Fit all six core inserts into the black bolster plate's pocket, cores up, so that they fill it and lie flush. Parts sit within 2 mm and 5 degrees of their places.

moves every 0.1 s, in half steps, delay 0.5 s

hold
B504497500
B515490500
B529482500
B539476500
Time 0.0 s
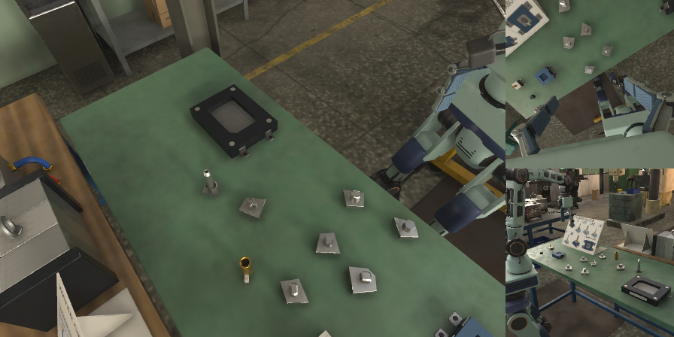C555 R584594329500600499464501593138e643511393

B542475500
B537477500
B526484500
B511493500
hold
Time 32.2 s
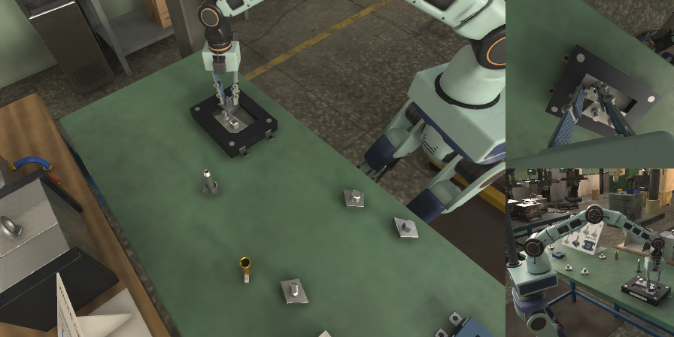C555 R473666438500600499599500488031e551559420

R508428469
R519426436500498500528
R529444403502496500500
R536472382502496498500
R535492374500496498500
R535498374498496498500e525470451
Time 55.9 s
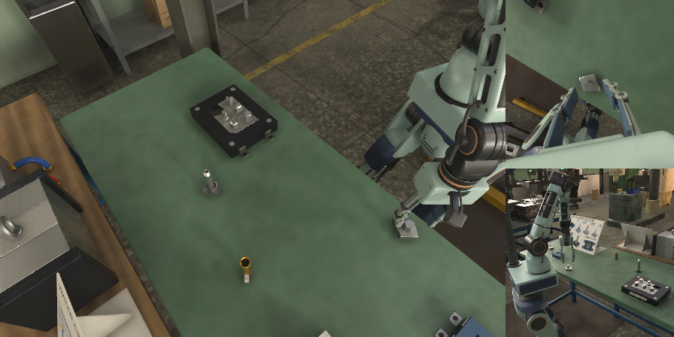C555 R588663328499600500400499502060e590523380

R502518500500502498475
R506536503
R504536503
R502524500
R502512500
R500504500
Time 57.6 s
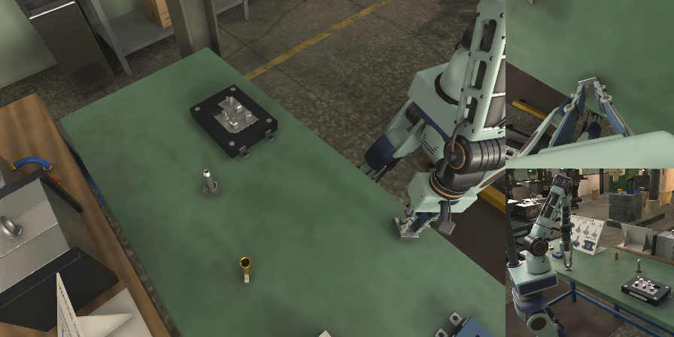C555 R588671329500600499400500504021e587526375

R491400507500506502500
R482388514500512500500
R471418522500522500500
R464460529500526498500
R475488519500518498500
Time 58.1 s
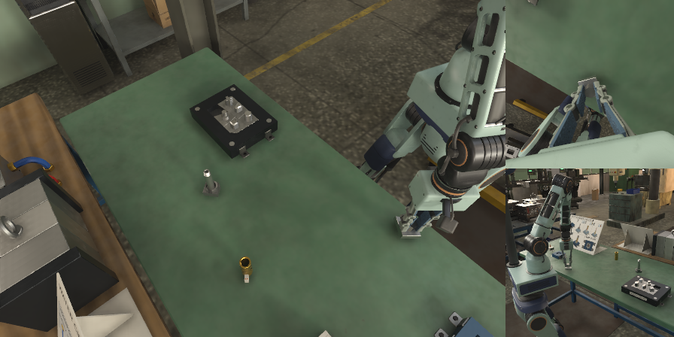C555 R588665329500600499400500504021e590523380

hold
hold
R500498500
hold
hold
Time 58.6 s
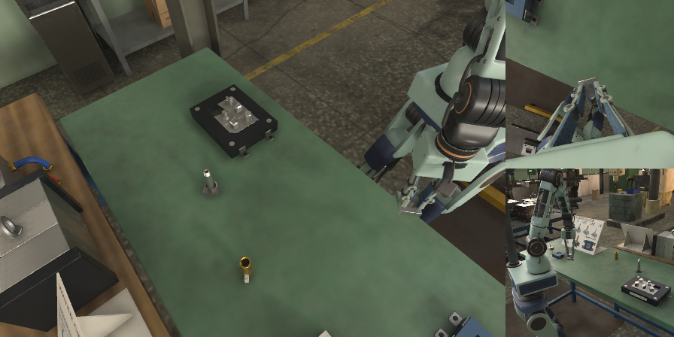C555 R581648334501600499402501521021e601515393

R484498514500508500500
R464498529500520500500
R439498550500534500500
R418498568500546500500
R409498574500550500500
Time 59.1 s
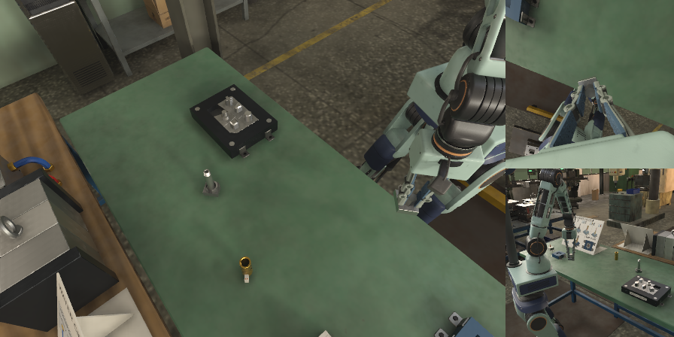C555 R581648334500600499402500521021e601515393

R405498578500552502500e480506530
R402498580502554502500e474508529
R402496580502554500500
R405496578502552500500
R403498578500552502500
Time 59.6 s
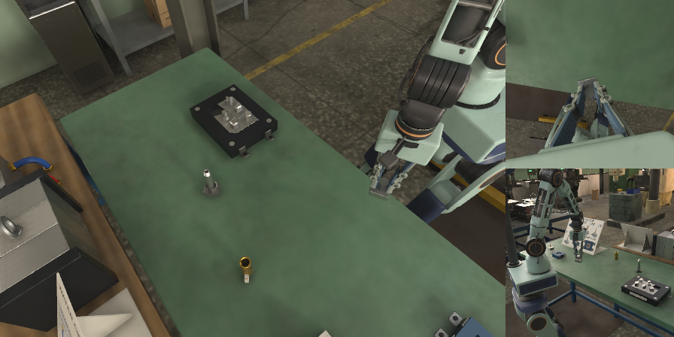C555 R564648349500600499415501552021e600515399

R405498578500552502500
R400498579502554502500
R400498579502554500500
R403498578500554500500
R403498578500554502500
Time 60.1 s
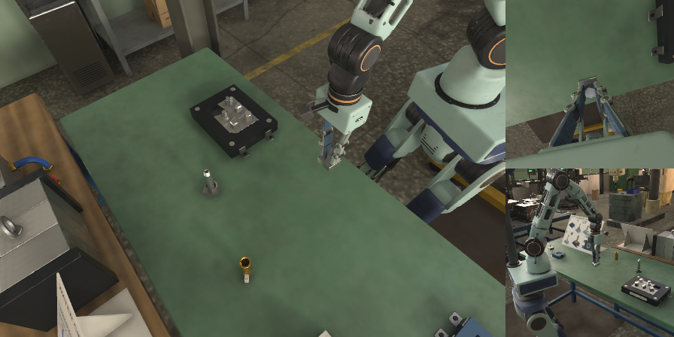C555 R537648370500600499451501587021e592518406

R403498578502554502500
R405498576502552502500
R400498579502552502500
R400498579500554502500e444556525
R403498578500554502500
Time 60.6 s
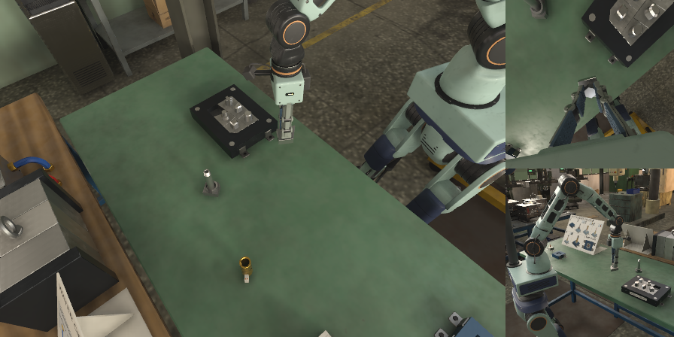C555 R510647392500600499500501600021e578526412

R402500580502552502500
R405502576502550502500
R414514567502546502500
R428524555502538502500
R455538532502524502500
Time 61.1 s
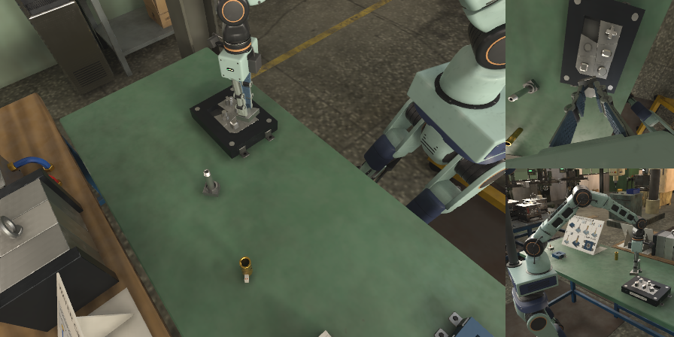C555 R486647411501600499544501590021e566537416

R482546512
R496538501
R500520498
R500508498500500502500
hold
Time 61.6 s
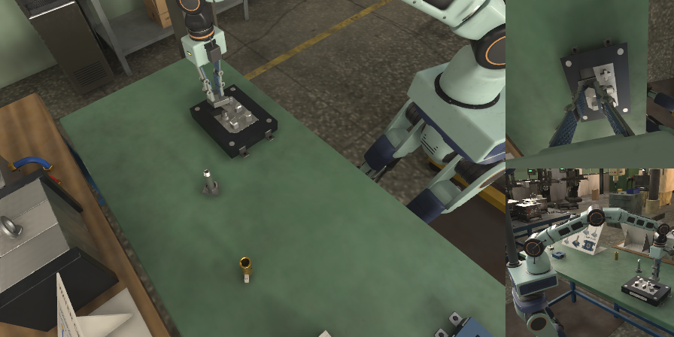C555 R463653430501600499578500563021e549565421

R500496500
hold
hold
R500500502
R499502504
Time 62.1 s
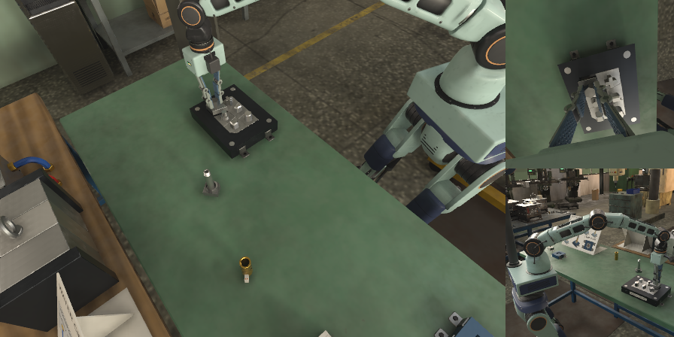C555 R463660430499600499578501563021e548566421

R499502504
R500502502
R500506500
R500510498
R500514498
R500516500
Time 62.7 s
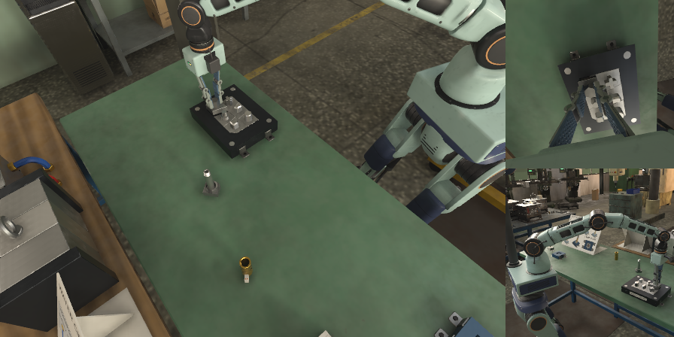C555 R463660430499600499578501563021e548567421

R498522500
R498522500
R500506500
hold
hold
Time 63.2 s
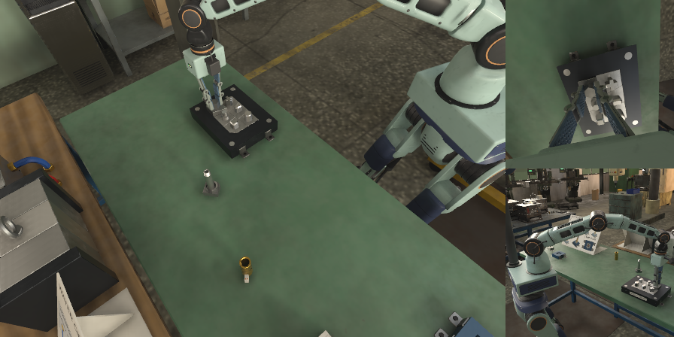C555 R463662431499600500578501562021e547569421

hold
hold
R498502500500500500514
R498502500500500500508
hold
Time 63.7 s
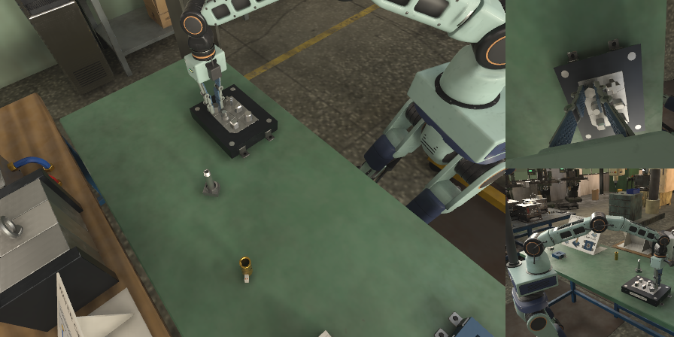C555 R463666431499600499578501563021e547570421

R502500500
hold
hold
R500488500
R500464500
R500432500
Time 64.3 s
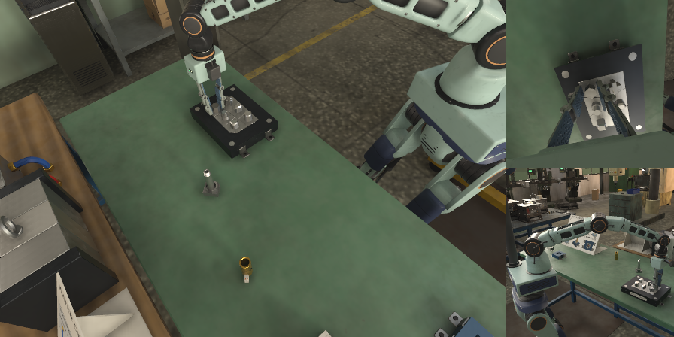C555 R462666431500600499578501563029e546571421

R500400500
R500400500500500500540
R500422500500500500540
R500456500500500498540
R500484500500500498540
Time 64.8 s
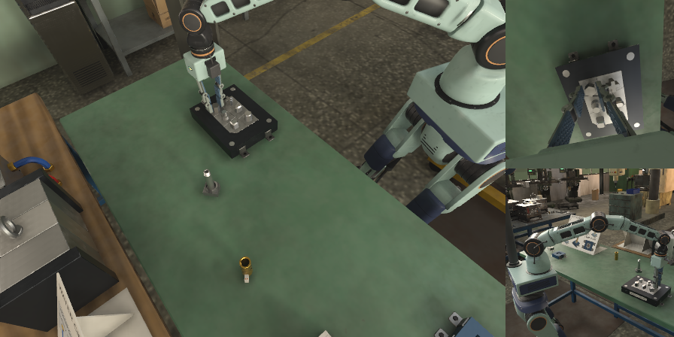C555 R463661431500600499578501563029e548567421

R500498500500500500540
R500502500500500500540
R500500500500500500540
R500500500500500500540
hold
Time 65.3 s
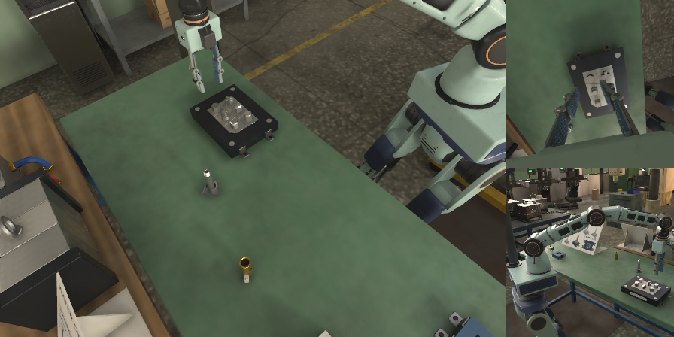C555 R463641431499600499578501563063e550562420

hold
hold
hold
hold
hold
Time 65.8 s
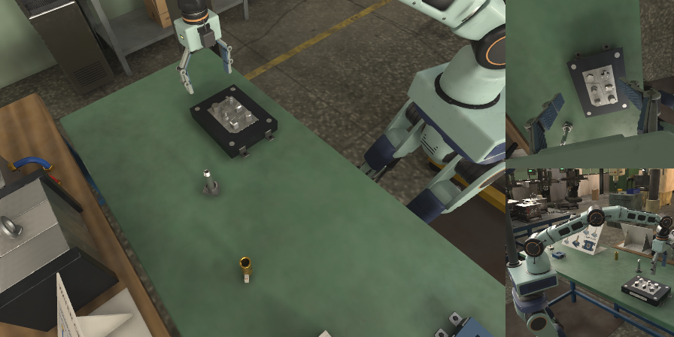C555 R463641431499600499578501563126e550562420

hold
hold
hold
hold
hold
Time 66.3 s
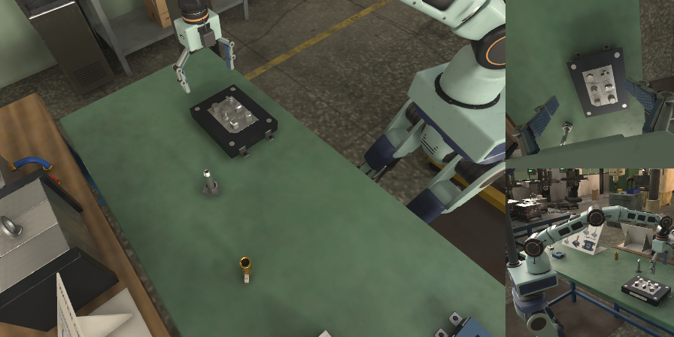C555 R463641431499600499578501563138e550562420

hold
hold
hold
hold
hold
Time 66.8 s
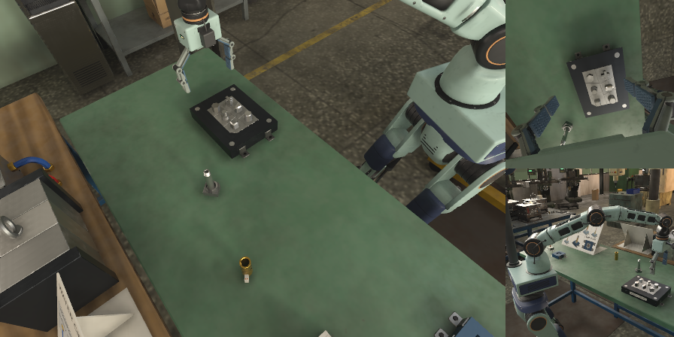C555 R463641431499600499578501563138e550562420

done
